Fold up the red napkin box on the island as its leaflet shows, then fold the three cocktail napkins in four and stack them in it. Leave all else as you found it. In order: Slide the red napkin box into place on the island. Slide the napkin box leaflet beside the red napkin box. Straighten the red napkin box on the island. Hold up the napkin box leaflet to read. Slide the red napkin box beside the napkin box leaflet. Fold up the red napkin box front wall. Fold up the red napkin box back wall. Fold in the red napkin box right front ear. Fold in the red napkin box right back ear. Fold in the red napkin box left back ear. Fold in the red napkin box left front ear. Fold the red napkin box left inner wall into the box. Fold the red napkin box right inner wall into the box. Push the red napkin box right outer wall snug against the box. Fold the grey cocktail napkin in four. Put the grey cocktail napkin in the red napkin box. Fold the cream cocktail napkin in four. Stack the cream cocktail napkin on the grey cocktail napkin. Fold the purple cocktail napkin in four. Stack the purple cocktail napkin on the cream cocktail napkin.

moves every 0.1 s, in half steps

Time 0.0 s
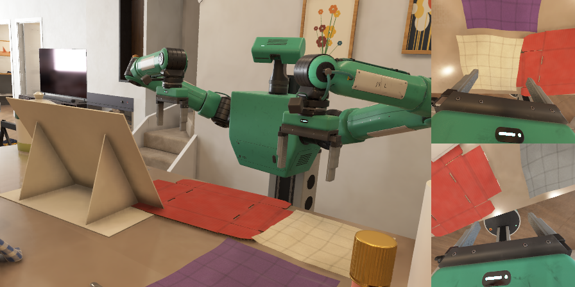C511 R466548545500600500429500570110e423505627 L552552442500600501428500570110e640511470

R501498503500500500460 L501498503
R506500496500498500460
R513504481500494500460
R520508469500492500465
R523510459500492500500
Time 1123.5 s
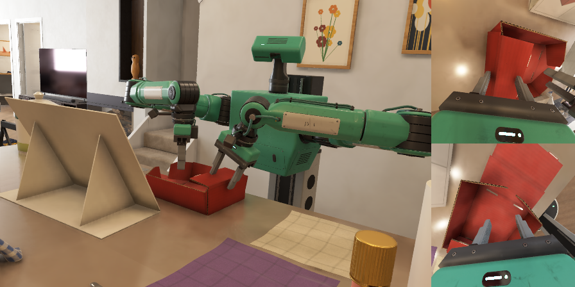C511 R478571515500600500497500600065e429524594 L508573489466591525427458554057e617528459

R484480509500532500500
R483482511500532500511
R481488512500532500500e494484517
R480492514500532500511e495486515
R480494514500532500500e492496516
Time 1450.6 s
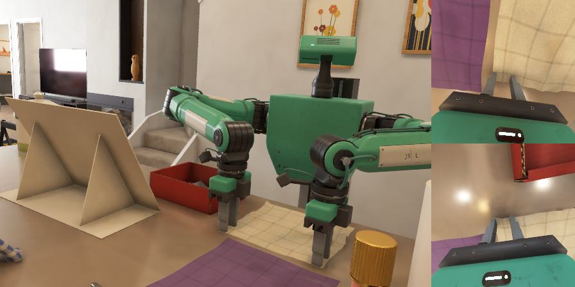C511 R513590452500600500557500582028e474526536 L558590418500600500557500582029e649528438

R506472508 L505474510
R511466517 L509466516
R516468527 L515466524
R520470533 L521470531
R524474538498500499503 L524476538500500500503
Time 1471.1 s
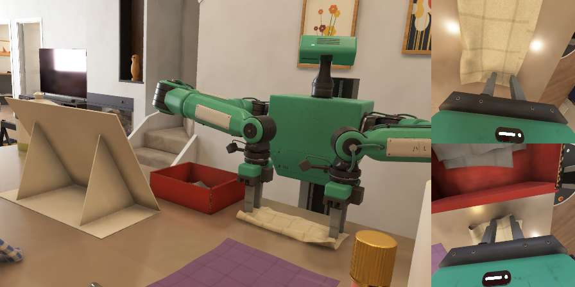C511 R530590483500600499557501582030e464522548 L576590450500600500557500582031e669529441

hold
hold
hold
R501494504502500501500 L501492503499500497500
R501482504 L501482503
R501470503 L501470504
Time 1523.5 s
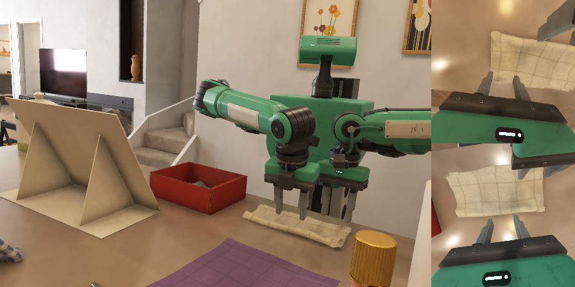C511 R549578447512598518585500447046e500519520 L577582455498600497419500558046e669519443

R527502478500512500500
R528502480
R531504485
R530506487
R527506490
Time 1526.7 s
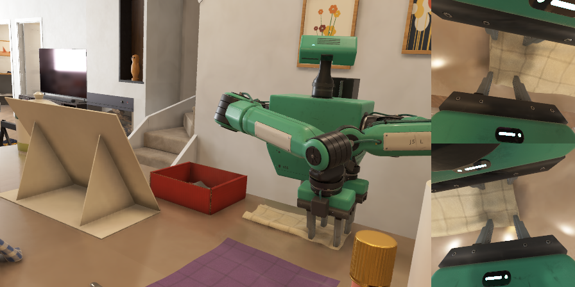C511 R566590441513598517582499443046e515527513 L578590457497600496418500557046e670523442

L499508502500500500500
hold
R501508504500500500496 L499506504500500500495
R498508506
R497506508502500501492 L496506505500500500496
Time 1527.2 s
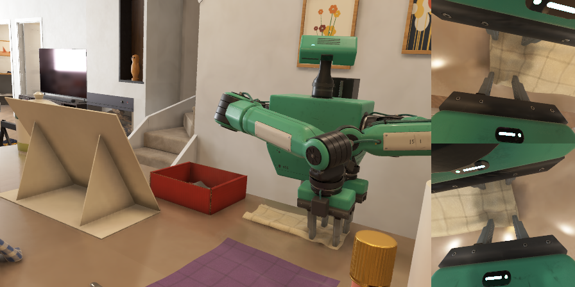C511 R566590441512598517582499443042e515527513 L578590457497600496418500557041e670523442

R495506507 L496506505
R495506507500500500496 L496506505500500500496
R495506509 L494506506
R493506508502500501496 L494506506500500500496
R494506506 L495506507
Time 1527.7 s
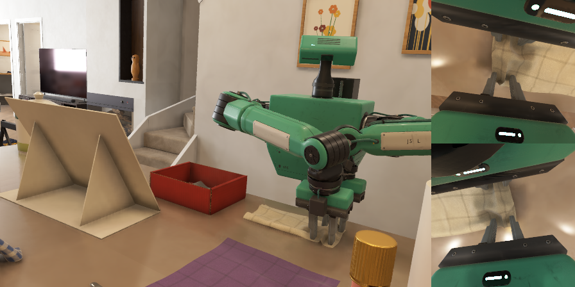C511 R565590442513598517582499442030e513527514 L577590458497600496418500557030e668523442

R494508506502500501496 L496506505500500500496
R494508506 L495506507
R493506508500500500495 L494506506501500498496
R493506508 L494506506
R494506506502500501496 L494506506500500500496
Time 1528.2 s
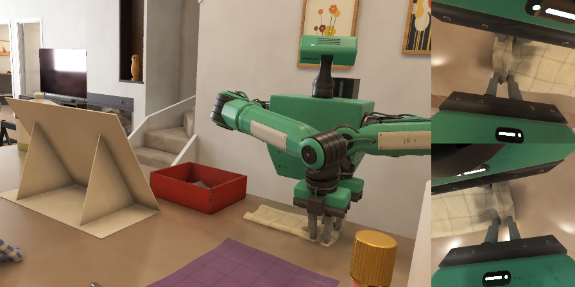C511 R564590443513598517582499442021e512526514 L576590459497600496418500557022e667523442

R494508506
R494508506502500501495 L496506505500500500496
R494506506 L495506507
R491506507499500502496 L495506507500500500495
R491508507 L495506507
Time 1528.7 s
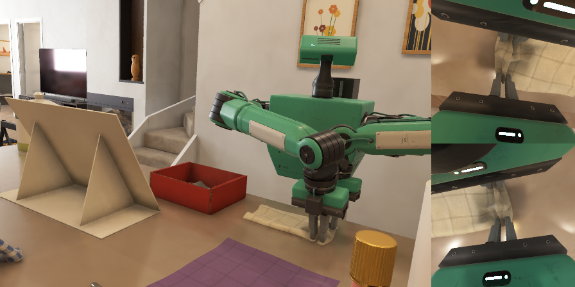C511 R563590443513598517582499442011e510526515 L575590459497600496418500557010e666523441

R493508508502500501497 L495506507500500500497
R494506506 L494506506
R494508506 L496506505500500500495
R494508506 L496506505
L496506505
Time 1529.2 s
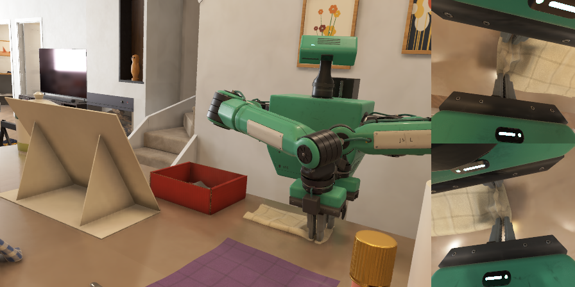C511 R562590444513598517582499442007e509526515 L574590460497600496418500557003e665523441

hold
R496506505
hold
R496508505499500502495
hold
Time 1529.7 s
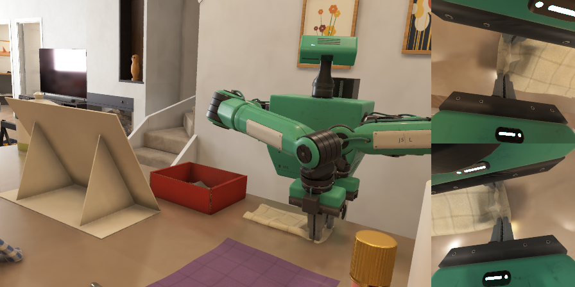C511 R562590444513598517582499442003e509526515 L574590460497600496418500557003e664523441

hold
R497506503502500501500
hold
hold
hold
R499500504 L499500504503502499500
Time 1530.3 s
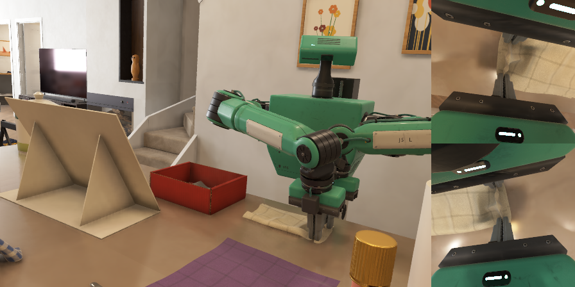C511 R562590444513598517582499442003e509526515 L574590460497600496418500557003e664523441

R497494503502498501500 L499492504
R499484504 L499482504501502498500
R501474504 L499474504
R499468504 L498470506
R496468505 L498468506
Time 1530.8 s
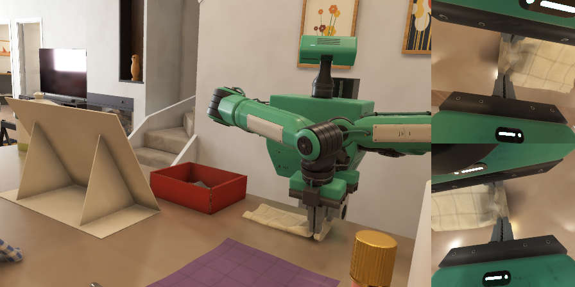C511 R562584444512598518582500443003e509524516 L573585460498600497419500558003e664521441

R496468505 L496468505
R496470505 L494468504
R494470504 L494470504
R494472506 L496474505
R495476507 L496478505
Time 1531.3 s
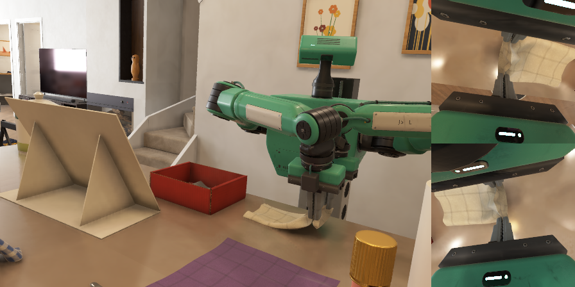C511 R560577445512598518582500443003e509520517 L572577461498600497419500558003e664518442

R498482506 L496482505
R499490504 L496488505
L499496504
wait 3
R499498504
R496494505 L499494504
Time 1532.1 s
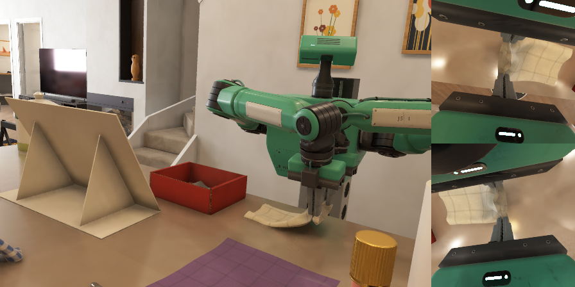C511 R560575445512598518582500443003e509519517 L572576461498600497419500558003e663517442

R494486506500502500500 L496486505e495488502
R493478508 L494478506499498502500
R493472508 L491472507
R490468509 L491468507
R490466509 L490466509
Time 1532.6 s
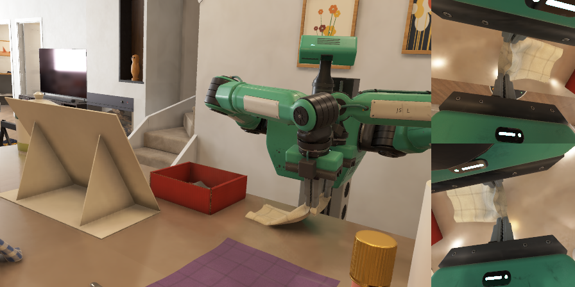C511 R558570446512598518582500442003e507516518 L570570462497600497418499557003e662513443

R488462510 L488464510
R485460512 L485462512
R482458515 L483460513
R479458516 L482458515
R479458518 L479456518
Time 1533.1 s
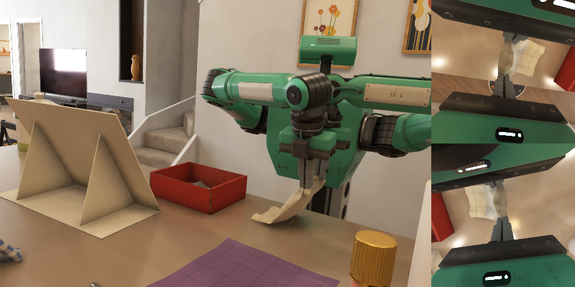C511 R554560448512598518582500442003e504510521 L566560464497600497418499557003e657508444

R476458519 L476458519
R474458520 L474458520e468472508
R471458522 L471460522
R468458525 L469460523
R467462527 L468462525
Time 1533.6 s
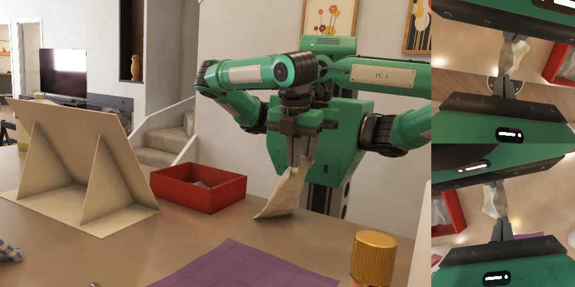C511 R547549453512598518582500442003e498505526 L559550469497600497418499557003e649501446

R465464526 L465462526
R465466528 L465466528
R465468528 L465470528498500499500
R464472530 L465472528
R462474529 L465476528e459480515
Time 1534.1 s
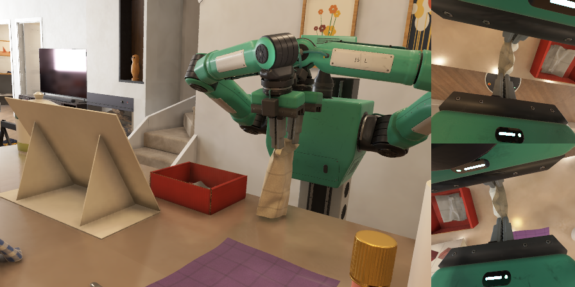C511 R538541460512598518582500442003e491500533 L550541475497600496418500557003e638496449

R462476529 L465478528e459480515
R465480528 L465480528e459486513
R467484527 L465484528e460490511
R468486525 L468486525e462492512
R468486525 L470488525e464492513
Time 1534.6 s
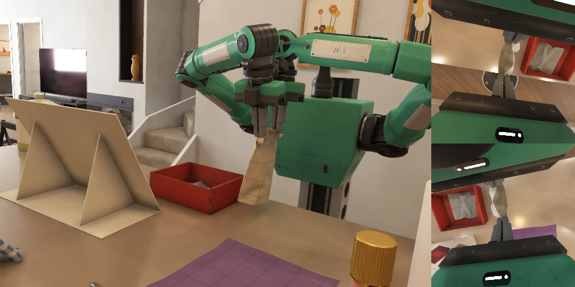C511 R528536466512598518582500442003e483498540 L540536482498600496418500557003e628491453

R472488524 L473488522e466494511
R476488521 L476490521e471494511
R479490518 L479492518
R482492515 L482492515
R488494510 L488494510
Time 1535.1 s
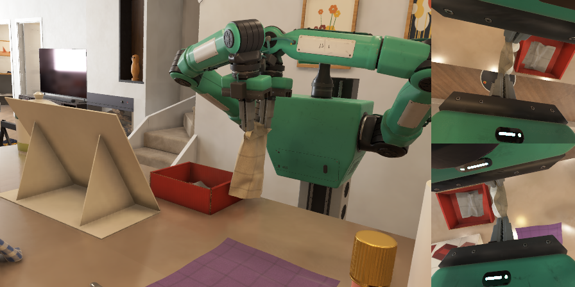C511 R521534471512598518582500442003e478498545 L534534487498600496418500557003e621489456

L494496506
hold
hold
R501500503
hold
